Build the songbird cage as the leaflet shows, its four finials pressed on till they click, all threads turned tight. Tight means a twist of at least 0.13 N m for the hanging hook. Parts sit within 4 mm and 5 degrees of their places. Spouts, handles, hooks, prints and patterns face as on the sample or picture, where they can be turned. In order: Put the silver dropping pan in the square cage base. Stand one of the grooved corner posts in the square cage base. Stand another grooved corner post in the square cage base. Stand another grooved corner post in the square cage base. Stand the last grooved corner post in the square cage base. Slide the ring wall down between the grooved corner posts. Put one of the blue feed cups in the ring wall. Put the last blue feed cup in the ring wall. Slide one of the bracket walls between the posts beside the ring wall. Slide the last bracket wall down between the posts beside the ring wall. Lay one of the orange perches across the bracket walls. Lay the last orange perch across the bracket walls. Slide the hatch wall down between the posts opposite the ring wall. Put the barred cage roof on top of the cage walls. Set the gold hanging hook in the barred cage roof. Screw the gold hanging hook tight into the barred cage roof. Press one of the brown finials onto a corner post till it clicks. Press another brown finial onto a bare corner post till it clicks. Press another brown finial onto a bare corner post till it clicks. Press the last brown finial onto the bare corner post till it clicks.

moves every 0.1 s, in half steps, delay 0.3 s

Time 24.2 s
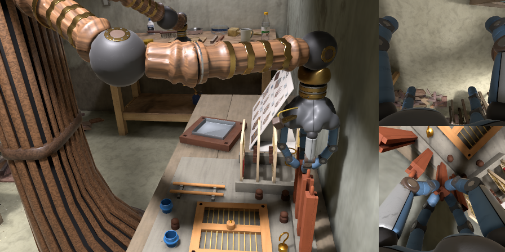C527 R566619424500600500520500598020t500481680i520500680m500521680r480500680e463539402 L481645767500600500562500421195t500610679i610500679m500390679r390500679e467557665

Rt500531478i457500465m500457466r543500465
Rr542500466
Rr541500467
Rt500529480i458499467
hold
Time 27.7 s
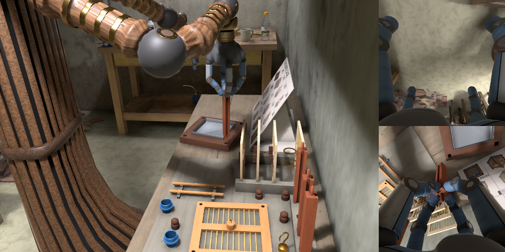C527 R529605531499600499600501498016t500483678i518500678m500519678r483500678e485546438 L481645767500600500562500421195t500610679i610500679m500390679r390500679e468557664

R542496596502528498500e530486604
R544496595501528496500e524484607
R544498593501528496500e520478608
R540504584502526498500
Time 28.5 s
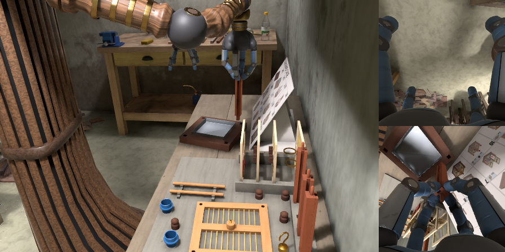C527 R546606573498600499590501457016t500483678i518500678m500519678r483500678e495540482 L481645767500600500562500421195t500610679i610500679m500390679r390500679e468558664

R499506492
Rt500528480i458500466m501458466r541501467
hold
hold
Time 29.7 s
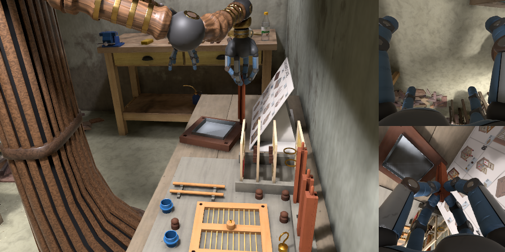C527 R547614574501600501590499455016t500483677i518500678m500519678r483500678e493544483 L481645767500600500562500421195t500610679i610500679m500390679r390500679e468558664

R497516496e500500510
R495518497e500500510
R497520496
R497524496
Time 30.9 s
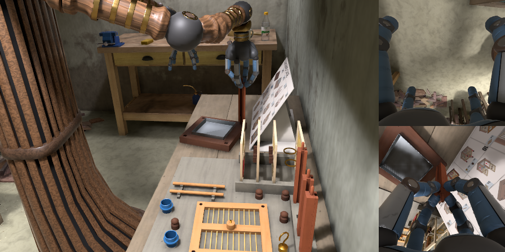C527 R548616574501600501590499456015t500483677i518500678m500519678r483500677e493544484 L482645767500600500562500421195t500610679i610500679m500390679r390500679e468558664

hold
R495498497
R495502497
R495508497
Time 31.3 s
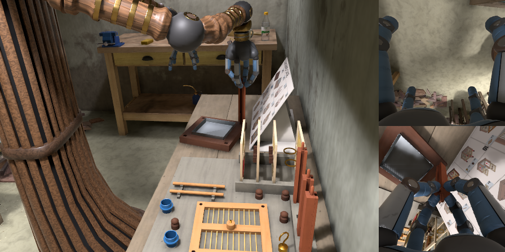C527 R547616574501600501590499456015t500483678i518500678m500519678r483500678e493544483 L481645767500600500562500421195t500610679i610500679m500390679r390500679e468558664

R495512497
R495516497
R495522497
R495526497
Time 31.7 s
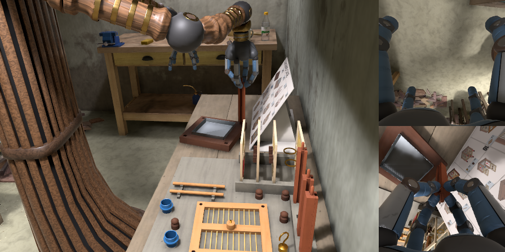C527 R547616574502600501590499456015t500483677i518500678m500519678r483500677e493545483 L481645767500600500562500421195t500610679i610500679m500390679r390500679e468557664

R495530497
R495536497
R495538497
R495538497
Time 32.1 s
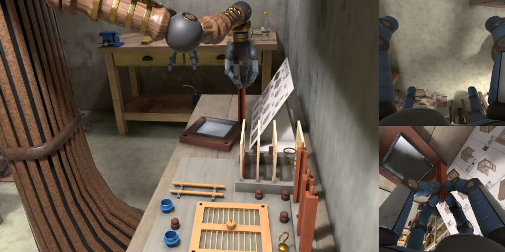C527 R547616574502600501590499456015t500483677i518500678m500519677r483500677e493545483 L481645767500600500562500421195t500610679i610500679m500390679r390500679e468557664

R495538495
R495536495
R495536495
R495536497
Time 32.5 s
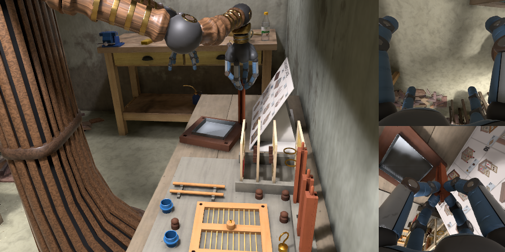C527 R547619574502600501590499455015t500483677i518500678m500519677r483500677e492546484 L481645767500600500562500421195t500610679i610500679m500390679r390500679e468557664

R495540497
R500500498500500500500
R497494496
hold
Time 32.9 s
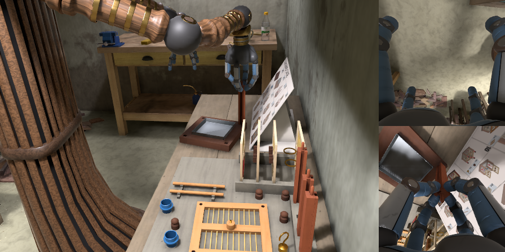C527 R547620574502600501590499455015t500484677i518501678m500519677r483500677e492547484 L481645767500600500562500421195t500610679i610500679m500390679r390500679e468557664

R493494497500500500500
hold
hold
R497496496t500524484i465500475m500465475r534500475
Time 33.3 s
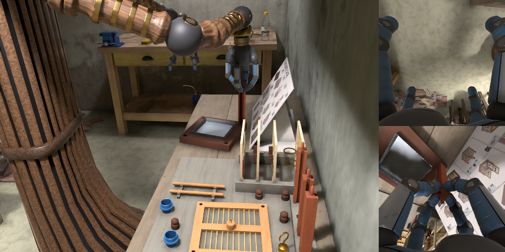C527 R547620574501600501590499455015t500483677i518501678m500519678r483500677e492547483 L482645767500600500562500421195t500610679i610500679m500390679r390500679e468558664

R497496496500500502500t500510495i485500492m500485492r514500492
Rt500499500i500500501m500500501r500500501
Ri501500500m500501500r499500500
Rt500499499i501500499m500501499r499500499
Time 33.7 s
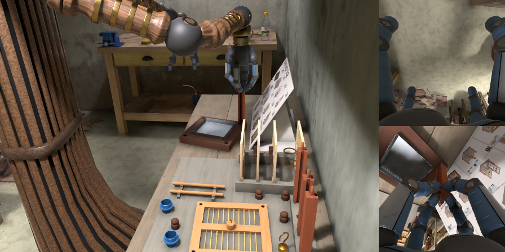C527 R547620574501600501590499455016t500483678i518501678m500519678r483500678e492547483 L481645767500600500562500421195t500610679i610500679m500390679r390500679e468557664

Rt500499499i501500499m500501499r499500499
Rt500495499i504500499m500504499r496500499
Rt500493500i506500500m500506500r494500500
Rt500494501
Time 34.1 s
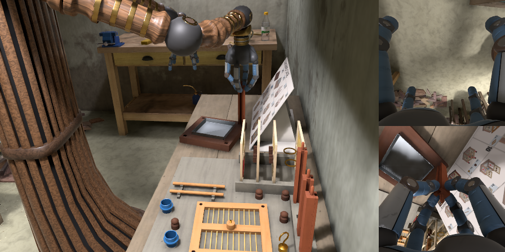C527 R547620574501600501590500455021t500480678i521500679m500521678r480500678e492547483 L481645767500600500562500421195t500610679i610500679m500390679r390500679e468557664

Rm500502501
Rr499500501
Rr499500501
hold
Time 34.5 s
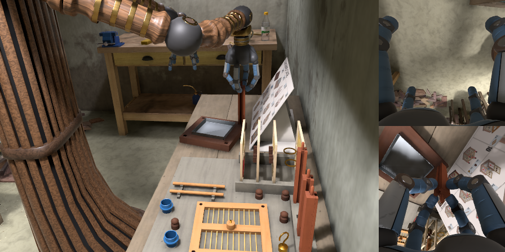C527 R547620574501600501590500455033t500474678i526500678m500527678r474500678e492547484 L481645767500600500562500421195t500610679i610500679m500390679r390500679e468557664

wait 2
R498480498
R497456496
R498434478500504500500e514472485
R500428457500510500500
R502448426500516500500
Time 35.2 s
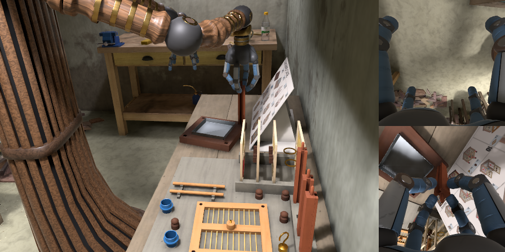C527 R547617574501600501590500455034t500473679i527500678m500526679r473500679e492546483 L481645767500600500562500421195t500610679i610500679m500390679r390500679e468557664

R504476402500520500500
R506492389500522502500e487514421
R506496389500522502500e486510423
R504496391498522502500e482510428
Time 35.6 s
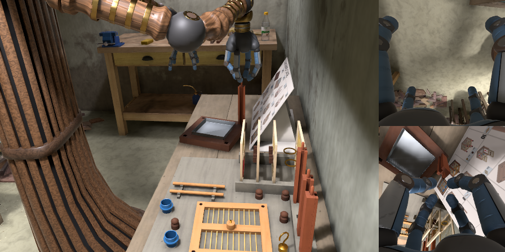C527 R548605563502600501585499448034t500473679i527500678m500526679r473500679e493545469 L481645767500600500562500421195t500610679i610500679m500390679r390500679e468557664

R504498391498522502500e479512433
R504496391498522502500e475512433
R504496391498522502500e474510436
R506496391498522500500e474506438
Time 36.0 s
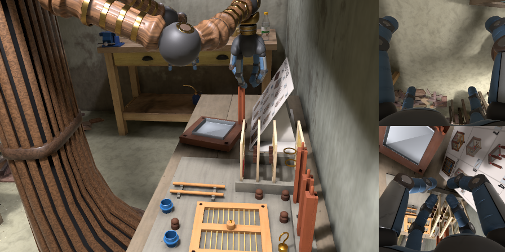C527 R550604536501600501574500433034t500473679i527500678m500526679r473500679e488548451 L481645767500600500562500421195t500610679i610500679m500390679r390500679e468557664

R506496391500522500500e472506440
R504496391500522500500e469508443
R504496391498522502500e470504447
R504496391498522502500e470502451
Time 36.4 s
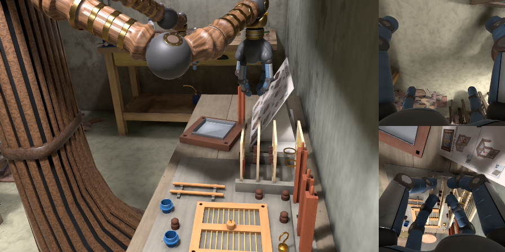C527 R551604515501600501563500423034t500473679i527500678m500526679r473500679e481551435 L481645767500600500562500421195t500610679i610500679m500390679r390500679e467557664

R506496391500522500500e471502453
R506496391500522500500e474486446
R506496391498522500500e477468441
R506496391498522500500e476474450
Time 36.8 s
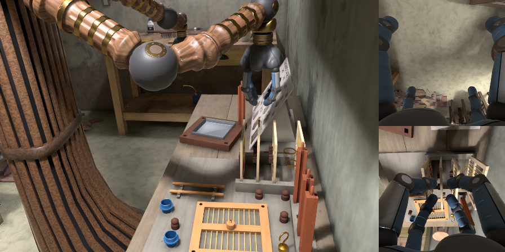C527 R552603492500600501549501413034t500473679i527500678m500526679r473500679e473552422 L481645767500600500562500421195t500610679i610500679m500390679r390500679e467557665

R504496391500522500500e474488458
R504496391500522500500e473494464
R504496391500522500500e476494470
R504496393500522500500e478490472
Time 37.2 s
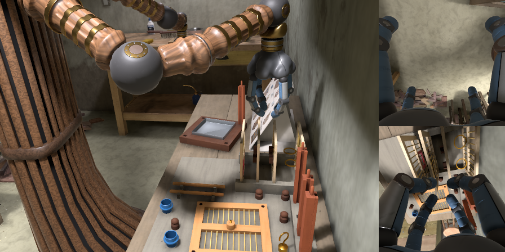C527 R554603468500600501534501406034t500473679i527500678m500526679r473500679e466548410 L481645767500600500562500421195t500610679i610500679m500390679r390500679e467557665

R504496391498522500500e481488473
R504496391498522500500e483488477
R506496391500522500500e488486480
R506494391500522500500e488484482
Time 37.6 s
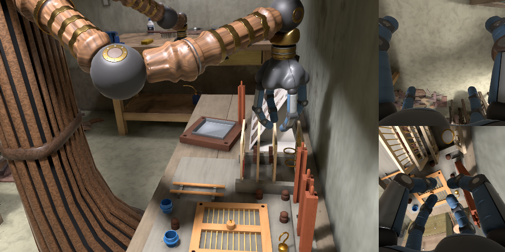C527 R556602445500600501518501402034t500473679i527500678m500526679r473500679e459546402 L481645767500600500562500421195t500610679i610500679m500390679r390500679e467557665

R504496391498522500500e491484483
R504498391498522500500e495482487
R504496393498522498500e498482488
R505496399498520498500e502476489
